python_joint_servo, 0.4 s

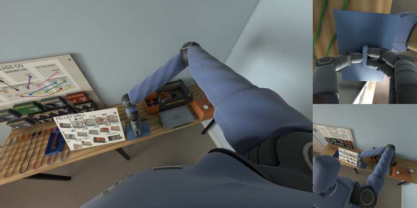R joints 84 14 -120 114 -63 -18 4, 526 34 22, 0 0 -100, -100 -5 0, 6, tips 0 -15 157, 15 13 159, -15 13 159. Torso joints 873. Base. Head -14 52. Camera 132 -21 851, 60 -15 -79, -25 -97 0
arm.servo_j([1.472, 0.237, -2.095, 1.988, -1.097, -0.306, 0.077])
arm.gripper.move(0.006)
arm.move_thumb(0.000, -0.015, 0.157)
arm.move_index(0.015, 0.013, 0.159)
arm.move_middle(-0.015, 0.013, 0.159)
torso.move(0.873)
base.move(0.000, 0.000, 0.000)
head.move(-0.251, 0.901)

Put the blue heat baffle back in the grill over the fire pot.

arm.servo_j([1.576, 0.375, -2.060, 2.090, -1.148, -0.250, 0.267])
arm.gripper.move(0.000)
arm.move_thumb(0.000, 0.002, 0.146)
arm.move_index(0.015, -0.001, 0.151)
arm.move_middle(-0.015, -0.003, 0.150)
torso.move(0.870)
